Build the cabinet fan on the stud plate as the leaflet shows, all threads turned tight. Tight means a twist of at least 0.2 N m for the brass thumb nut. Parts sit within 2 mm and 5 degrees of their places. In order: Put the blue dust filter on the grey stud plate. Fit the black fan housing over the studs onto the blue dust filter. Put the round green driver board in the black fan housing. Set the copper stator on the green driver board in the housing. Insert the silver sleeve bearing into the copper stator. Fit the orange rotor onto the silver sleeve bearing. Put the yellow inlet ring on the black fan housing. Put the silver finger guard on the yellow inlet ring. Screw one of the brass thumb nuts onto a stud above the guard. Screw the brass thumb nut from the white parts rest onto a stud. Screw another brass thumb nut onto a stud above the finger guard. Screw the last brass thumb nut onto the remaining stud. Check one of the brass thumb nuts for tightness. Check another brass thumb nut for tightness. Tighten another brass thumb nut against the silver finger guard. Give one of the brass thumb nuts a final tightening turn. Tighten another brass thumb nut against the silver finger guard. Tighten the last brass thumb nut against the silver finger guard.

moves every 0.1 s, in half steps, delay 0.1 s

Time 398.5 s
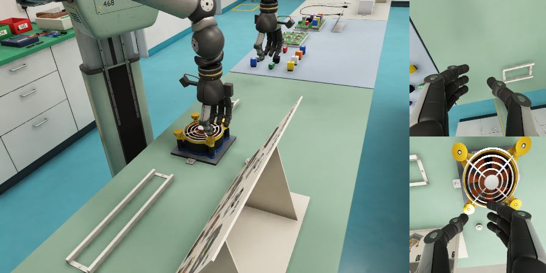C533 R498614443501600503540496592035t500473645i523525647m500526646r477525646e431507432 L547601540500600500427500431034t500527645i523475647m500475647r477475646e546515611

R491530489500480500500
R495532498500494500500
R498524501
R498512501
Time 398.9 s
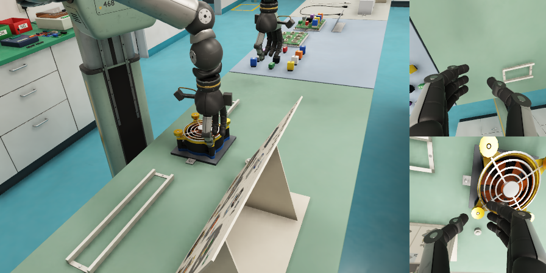C533 R497620440500600504524496597035t500473645i523525647m500525646r477525646e432508432 L547601540500600500427500431034t500527645i523475647m500475647r477475646e546515611

R496504501
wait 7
Rt500501500i500498500m500499500r500499500
Rt500504500i500495500m500496500r500496500
Rt500508500i500491499m500492500r500492500
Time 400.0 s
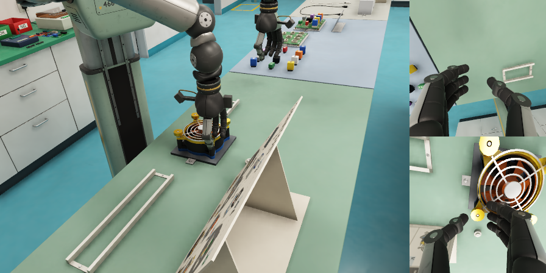C533 R497621440500600504525496597035t500473645i523525647m500525646r477525646e432510432 L547601540500600500427500431034t500527645i523475647m500475647r477475646e546515611

Rt500510500i500489499m500490500r500490500
Rt500511500i500495500m500489500r500490500
Rt500504500i500496500m500501500r500495500
Rt500498500i500496500r500496500
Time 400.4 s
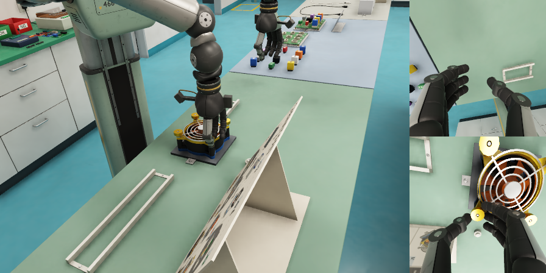C533 R497621440500600504525496597020t500480645i523515646m500518647r477515646e432510432 L547601540500600500427500431034t500527645i523475647m500475647r477475646e546515611

Rt500507497i500497499m500494498r500498499
Rt500515494i500494498m500488497r500495498
Rt500522490i500492496m500486496r500492496
hold
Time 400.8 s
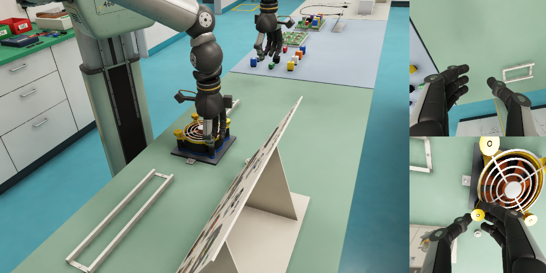C533 R497621440500600504525496597019t500482645i523512646m500519647r477511646e432510432 L547601540500600500427500431034t500527645i523475647m500475647r477475646e546515611

R497498503499502498500t500520491m500485495r500495498
R497498503499504498500m500484495
R497498503500514500500t500519492
R497498503500526500500
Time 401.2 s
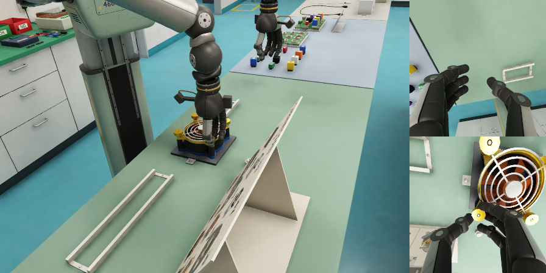C533 R497621440501600503526497596018t500484644i523510645m500519647r477504643e431510431 L547601540500600500427500431034t500527645i523475647m500475647r477475646e546515611

R497498503500536500500
R497496503500542500500
R497496503500540500500
R497496503500532500500
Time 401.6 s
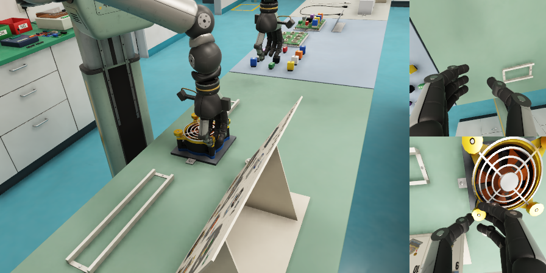C533 R496621439502600503549497587016t500485644i523509644m500519647r477504643e430512430 L547601540500600500427500431034t500527645i523475647m500475647r477475646e546515611

R498496505500518500500t500516492i500496499m500483494
hold
hold
R498496505502520499500e500502500
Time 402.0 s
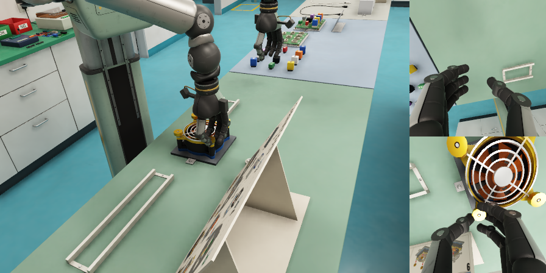C533 R496621439502600502561497579016t500486644i523508644m500519647r477504642e430513429 L547600540500600500427500431034t500527645i523475647m500475647r477475646e546515611

R497496503502538499500
R497496503500544500500
R498496505500540500500
R500496504500530500500t500516493i500499500m500482493
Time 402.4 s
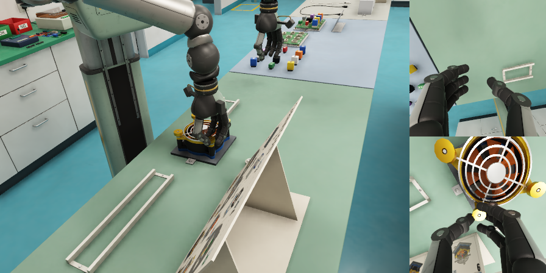C533 R496621439502600502576497565016t500486644i523507644m500519647r477504642e428514428 L547600540500600500427500431034t500527645i523475647m500475647r477475646e546515611

R500496504500518500500
hold
hold
R500498504501520497500
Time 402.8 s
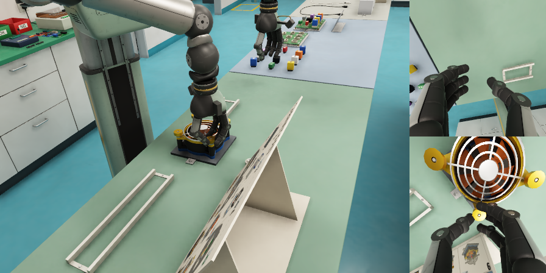C533 R495621439502600502584497554016t500485644i523507644m500519647r477504642e428516428 L547600540500600500427500431034t500527645i523475647m500475647r477475646e546515611

R500498504501538497500
R500496504500544500500
R500496504500542500500i500501500m500481492e503506501
R501498504499530498500
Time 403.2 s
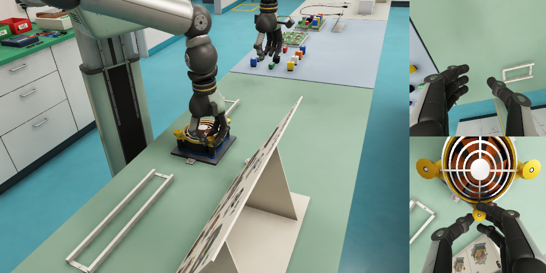C533 R495621439503600501594497535017t500485644i523506644m500520648r477504642e427518427 L547600540500600500427500431034t500527645i523475647m500475647r477475646e546515611

R503496503499518498500
R503496501500510500500i500504501m500479491
hold
hold
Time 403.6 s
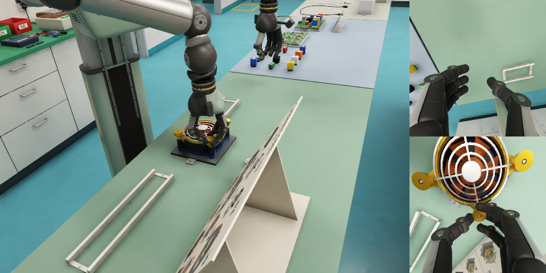C533 R495621439503600500598497522018t500485644i523505644m500521647r477504642e427518427 L547600540500600500427500431034t500527645i523475647m500475647r477475646e546515611

Rt500509497i500502501m500489497
Rt500501500i500499500m500500501
Rt500499500i500499500r500501500
Ri500501500m500501500
Rt500500499r500502500
Rt500500499i500503500m500502499r500502500
Rt500496500i500508501m500505500r500506501
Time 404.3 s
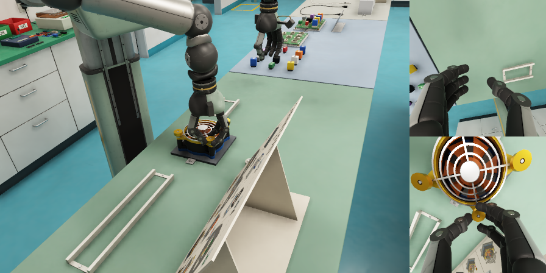C533 R495621439503600501598497521023t500482645i523506643m500522648r477505642e427518427 L547601540500600500427500431034t500527645i523475647m500475647r477475646e546515611

Rt500491499i500518502m500507499r500515502
Rt500489500i500522503m500505499r500516503
Rt500494500i500516502m500502499r500513503
R498498501i500506501m500499500r500508502
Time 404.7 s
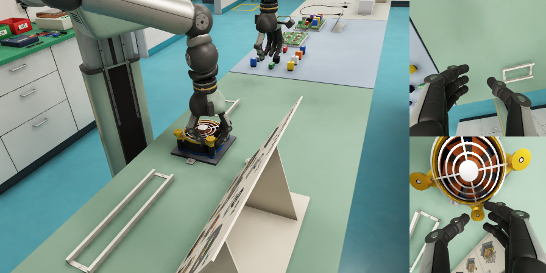C533 R495621439503600501598497521036t500474644i523523646m500528647r477519645e427518427 L547601540500600500427500431034t500527645i523475647m500475647r477475646e546515611

Ri500500501m500498500
Rt500501500m500497500
Rm500498500
Ri500499500r500501500
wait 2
R496480501
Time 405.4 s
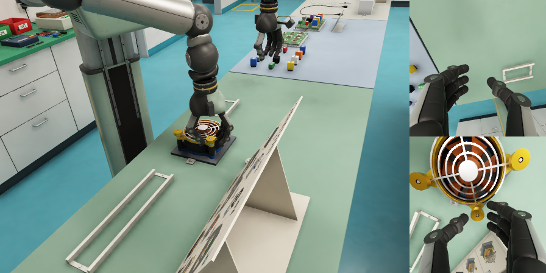C533 R496621439503600500598497520034t500473644i523525647m500525647r477524646e427518427 L547601540500600500427500431034t500527645i523475647m500475647r477475646e546515611

R493462503502496499500
R473460513500472500500
R448474525500444500500
R431484537500422500500e463464483
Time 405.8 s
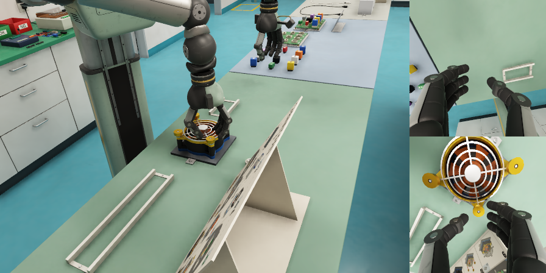C533 R493616441503600501596497529034t500473644i523525647m500525647r477525646e425514426 L547601540500600500427500431034t500527645i523475647m500475647r477475646e546515611

R421494540502414499500e464470485
R423500540502416499500e467474487
R434506533502426499500
R459518521500454500500
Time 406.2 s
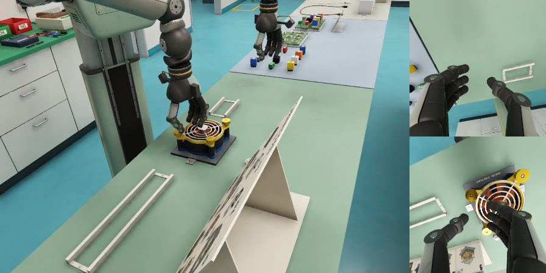C533 R478614449502600502562497578034t500473644i523525647m500525647r477525646e416507422 L547600540500600500427500431034t500527645i523475647m500475647r477475646e546515611

R482530509501480502500
R495532504
R498524501
R497512499
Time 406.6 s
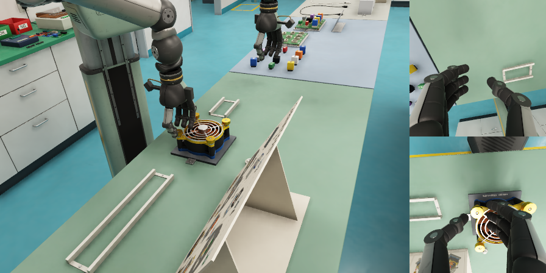C533 R473619452501600503544497590034t500473644i523525647m500525647r477525646e415509421 L547601540500600500427500431034t500527645i523475647m500475647r477475646e546515611

hold
hold
R498500501
R498500501
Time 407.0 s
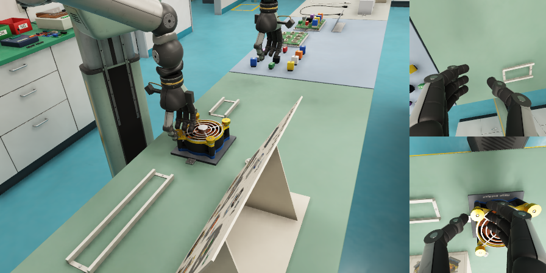C533 R473621452501600503544497590034t500473644i523525647m500525647r477525646e416510421 L547600540500600500427500431034t500527645i523475647m500475647r477475646e546515611

hold
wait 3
Ri500498500m500499500r500499500
Rt500504500i500495500m500495500r500496500
Rt500507500i500491500m500492500r500492500
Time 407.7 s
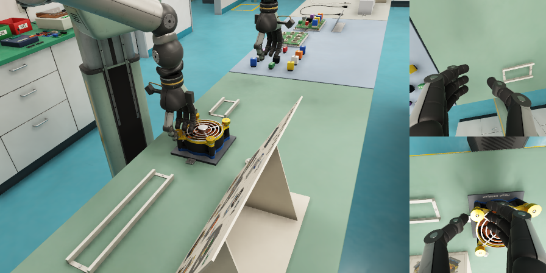C533 R473621452501600503544497590033t500473644i523524647m500525647r477524646e416511421 L547601540500600500427500431034t500527645i523475647m500475647r477475646e546515611

Rt500510500i500489500m500489500r500490500
Rt500511500i500494500m500490500r500489500
Rt500506501i500494500m500495500r500495500
Rt500498500i500496500m500500499r500496500
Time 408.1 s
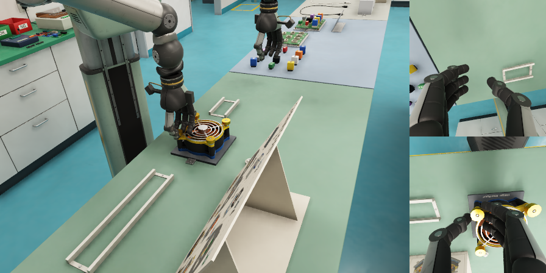C533 R473621452501600503544497590018t500481645i523515647m500517648r477514647e416511421 L547601540500600500427500431034t500527645i523475647m500475647r477475646e546515611

Rt500508497i500494498m500493498r500497499
Rt500515493i500492496m500490496r500493497
Rt500522490i500490495m500486495r500490496
Ri500491497m500486495r500492497
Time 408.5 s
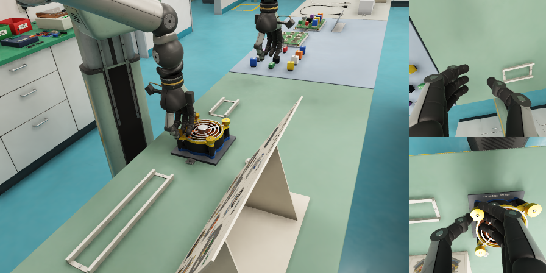C533 R473621452501600503544497590012t500485644i523509645m500515647r477509645e416511421 L547601540500600500427500431034t500527645i523475647m500475647r477475646e546515611

R496496501500502500500t500517492i500494498m500486495
R495496504500506500500t500514494m500485495
R498498505500516500500t500512495
R497498503502526499500t500513495i500497499m500487496
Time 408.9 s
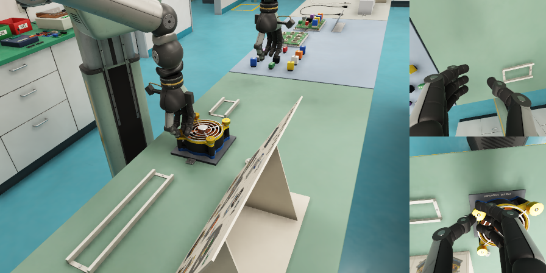C533 R473621451501600503547497588009t500489643i523505644m500515647r477503643e416511421 L547601540500600500427500431034t500527645i523475647m500475647r477475646e546515611

R497496503502536499500t500512494m500488496r500501500
R497496503500544500500t500512495i500499500m500489496r500502501
R497496503499540498500t500510496m500489496e500506500
R498496505501532497500t500509496i500501500r500502501
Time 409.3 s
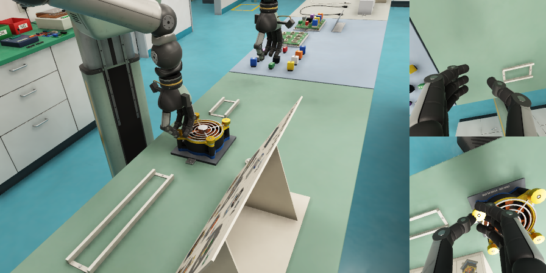C533 R473622451501600502569497572009t500489643i523504644m500515647r477503643e414513420 L547600540500600500427500431034t500527645i523475647m500475647r477475646e546515611

R500496504501520497500t500508497r500502501
Rm500489497r500501501
Ri500499500
hold
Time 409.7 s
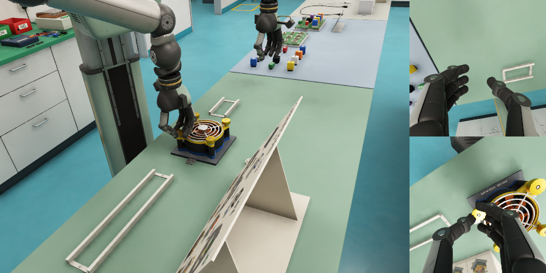C533 R472621451502600502577497564009t500488643i523505644m500515647r477505644e414513420 L547600540500600500427500431034t500527645i523475647m500475647r477475646e546515611

Ri500499500
Rt500508497
Rt500507497i500501500m500491497
Rt500507498i500499500r500501500
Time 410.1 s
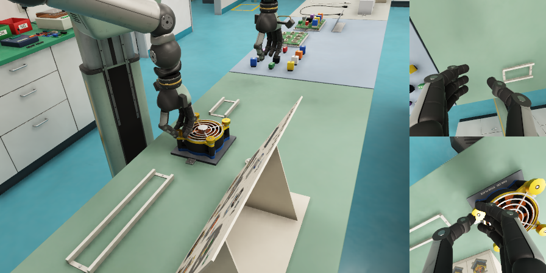C533 R473621451502600502577497564009t500488643i523505645m500514648r477505644e414513420 L547601540500600500427500431034t500527645i523475647m500475647r477475646e546515611

Ri500499500
Ri500500501
Rt500507497i500501500m500492497
Rt500507497
Rt500506498m500492498r500501501
Rt500507497m500492497
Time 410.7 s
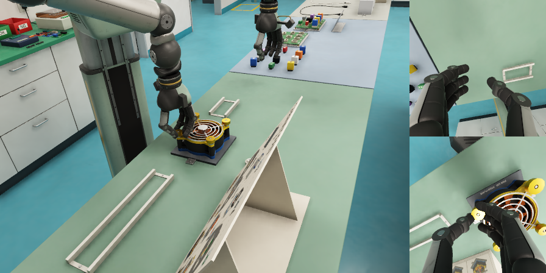C533 R473621451503600502577497564013t500485645i523506645m500516648r477506644e413513420 L547601540500600500427500431034t500527645i523475647m500475647r477475646e546515611

R497500503500510500500t500509497m500491497
R495500504500528500500i500499500
R495498504500538500500t500508497
R495500504500542500500i500500501
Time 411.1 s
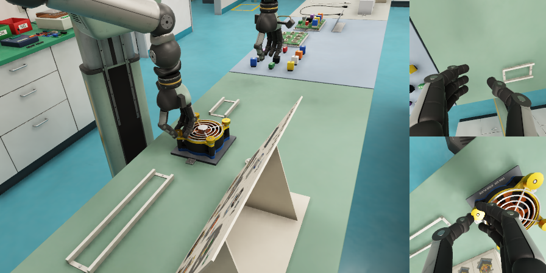C533 R473621451503600501585497553012t500486645i523506645m500515648r477507645e413514419 L547601540500600500427500431034t500527645i523475647m500475647r477475646e546515611

R495500504500534500500i500501501
R497498503502522499500t500507497
R497498503502512499500t500506498m500493498
Rt500505498m500493498r500501500
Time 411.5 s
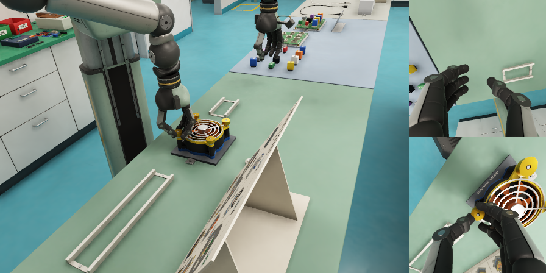C533 R472621450503600501594496535011t500486644i523506646m500515648r477507645e412516419 L547601540500600500427500431034t500527645i523475647m500475647r477475646e546515611

Ri500501500
hold
Rt500505498m500493497
Rt500503499m500496499
Rt500499500i500499500m500501500
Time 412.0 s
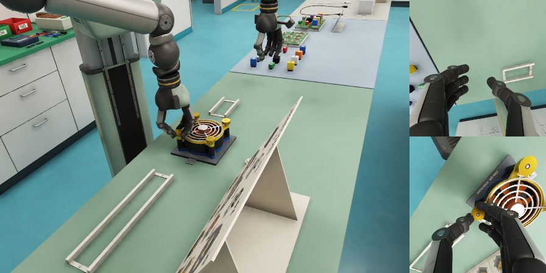C533 R472621451503600501594496534012t500485645i523507646m500515648r477508645e412516419 L547601540500600500427500431034t500527645i523475647m500475647r477475646e546515611

Ri500501500m500501500
R497500503500500500500t500499500m500501500r500501500
R499500503t500499500i500502500m500502500r500502500
Rt500498500i500503500m500502500r500503500
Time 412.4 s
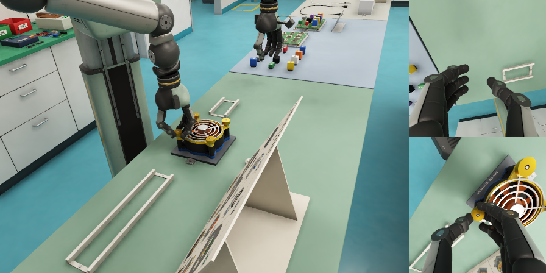C533 R472621451503600501594496534016t500483645i523508646m500517648r477508645e412516419 L547600540500600500427500431034t500527645i523475647m500475647r477475646e546515611

Rt500495500i500509500m500503499r500508501
Rt500492500i500513501m500505499r500512501
Rt500491500i500514501m500507499r500513501
Rm500505499
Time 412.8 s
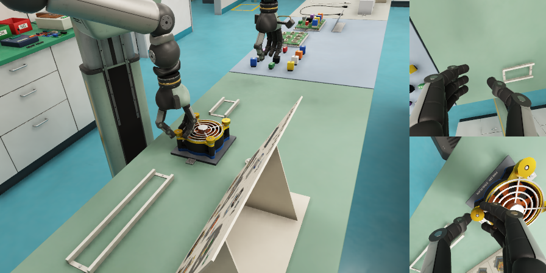C533 R472621451503600501594497534024t500479645i523515646m500520648r477515646e412516419 L547601540500600500427500431034t500527645i523475647m500475647r477475646e546515611

Rt500497500r500506500
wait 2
Rt500501500i500499500r500500501
Rt500504500i500495500m500496500r500496500
R497498499t500508500i500492500m500493500r500492500
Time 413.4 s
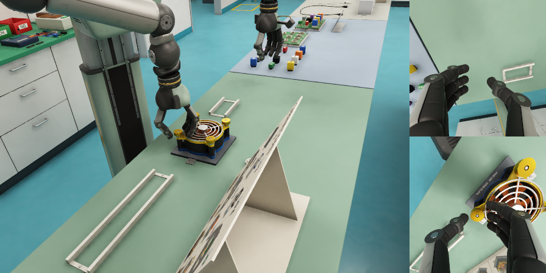C533 R472621451503600501594497534034t500473645i523524647m500525647r477525647e412516419 L547601540500600500427500431034t500527645i523475647m500475647r477475646e546515611

Rt500511500i500490500m500490500r500490500
Rt500511500i500494500m500489500
Rt500506500i500494500m500495500r500494500
R498498501t500502499i500499499m500499499r500499499
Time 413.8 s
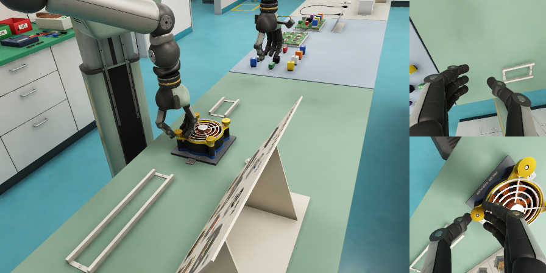C533 R472621451503600501594497534019t500481646i523516647m500518647r477516647e412516419 L547600540500600500427500431034t500527645i523475647m500475647r477475646e546515611

Rt500509496i500496498m500495497r500497498
Rt500516493i500494497m500491496r500494497
Rt500519491i500492497m500489496r500492497
Rm500488496
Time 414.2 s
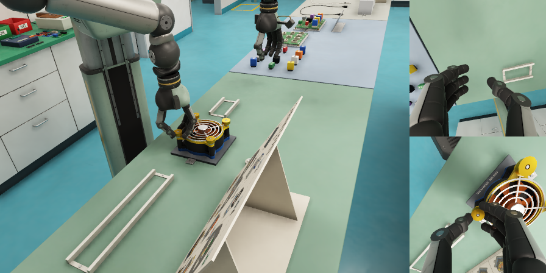C533 R472621451503600501594497534017t500483645i523510645m500518647r477511645e412516419 L547601540500600500427500431034t500527645i523475647m500475647r477475646e546515611

Rt500518492m500487496r500496499
R501496502500502500500
R499496503500514500500
R499496503500528500500m500486495e503500501
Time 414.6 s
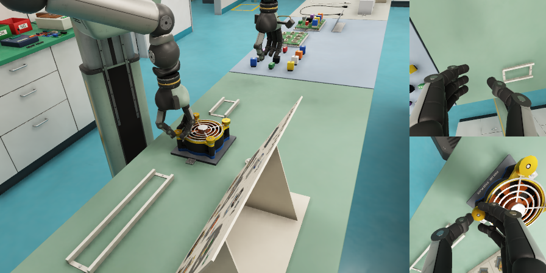C533 R472621451503600501595497532016t500484644i523509645m500518647r477506643e412516419 L547600540500600500427500431034t500527645i523475647m500475647r477475646e546515611

R499496503500544500500
R497496503500560500500
R497496503499572498500
R499496503499574498500i500498500m500484495e500512500
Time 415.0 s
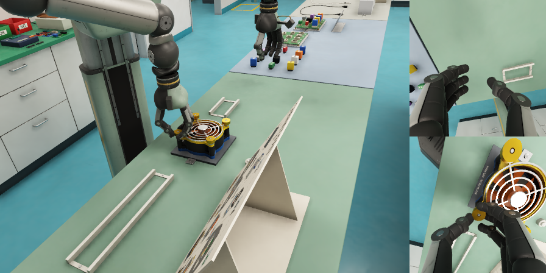C533 R471621451503600500600497497018t500484644i523507644m500520647r477506643e412518418 L547600540500600500427500431034t500527645i523475647m500475647r477475646e546515611

R501498502499576498500i500500501m500482494
R500498500500576500500
R500498500500558500500i500504501m500481493
R501496497499528498500
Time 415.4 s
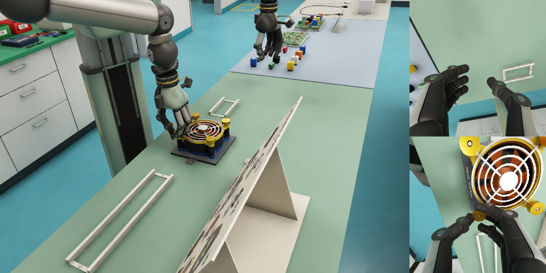C533 R470621452502600499584497446017t500485644i523503643m500520647r477506643e411521418 L547600540500600500427500431034t500527645i523475647m500475647r477475646e546515611

Rt500516493i500507502
hold
Rt500515493i500505502m500482493
Rt500507497i500501500m500491497
Rt500499500i500499500m500501500
Rr500501500
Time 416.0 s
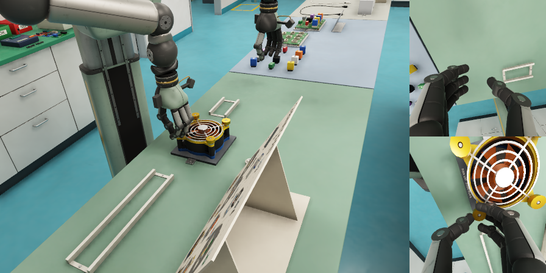C533 R470621452503600498581497442017t500485644i523505643m500520647r477506643e411522418 L547600540500600500427500431034t500527645i523475647m500475647r477475646e546515611

Ri500501500m500501500
Rt500501499i500503500m500501500r500502500
R499498498t500500499i500504500m500502500r500503500
Rt500497499i500509501m500505500r500507501
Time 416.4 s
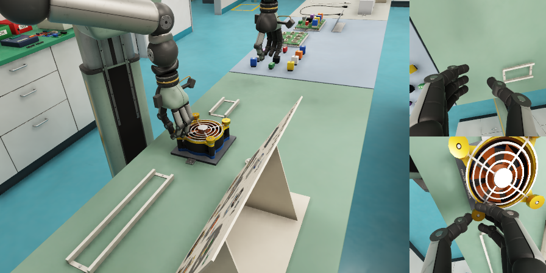C533 R471621452503600498581497441022t500481645i523504643m500521647r477507643e411521418 L547601540500600500427500431034t500527645i523475647m500475647r477475646e546515611

Rt500492499i500518502m500507499r500514502
Rt500490500i500523503r500514503
Ri500517502m500502499r500511502
Rt500497501i500506502m500499500
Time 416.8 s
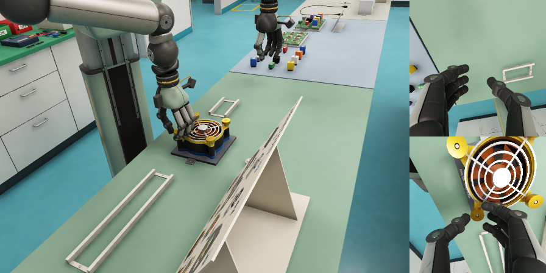C533 R471621451503600498581496441034t500475644i523520645m500527647r477518645e411521418 L547601540500600500427500431034t500527645i523475647m500475647r477475646e546515611

Rt500501501m500498500r500504501
Rt500502500m500498500
Ri500498500
Ri500499500
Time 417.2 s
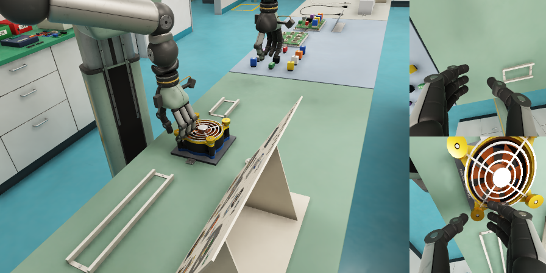C533 R471621451503600498580496441035t500473645i523525647m500526647r477525647e411521418 L547601540500600500427500431034t500527645i523475647m500475647r477475646e546515611

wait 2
R498486501
R498468501
R516458508501496502500e520466511
R544460519501488504500e553450530
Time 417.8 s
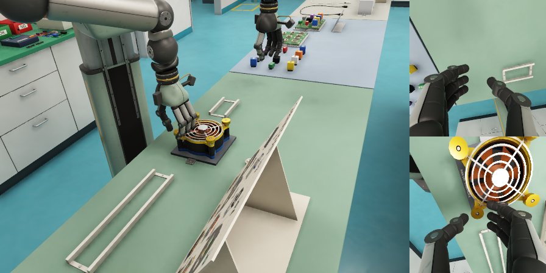C533 R471618451503600498581496441034t500473645i523525647m500525647r477525647e410520418 L547601540500600500427500431034t500527645i523475647m500475647r477475646e546515611

R566470529501484504500e571456542
R574482533501482502500e573478546
R561490527501486502500
R542492518503490501500
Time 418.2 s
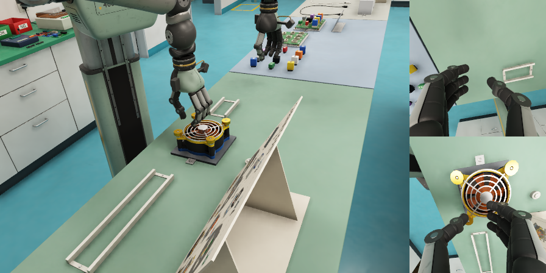C533 R484612457501600499586499450034t500473645i523525647m500525647r477525647e423512425 L547601540500600500427500431034t500527645i523475647m500475647r477475646e546515611

R516496508502494499500
R503498503
hold
R498498501500500500500
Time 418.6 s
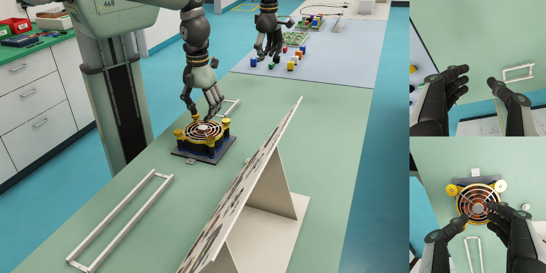C533 R490611459500600500589500454034t500473645i523525647m500525647r477525647e429511429 L547600540500600500427500431034t500527645i523475647m500475647r477475646e547515611

hold
hold
hold
hold
